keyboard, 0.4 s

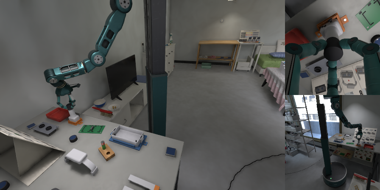R -520 462 770, 1 100 -3, 12 -3 -99, 29, tips 0 -21 152, 20 12 151, -21 12 151. Base. Camera 601, -3 47 88, 100 6 0

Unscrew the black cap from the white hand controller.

> w1 q49 x15
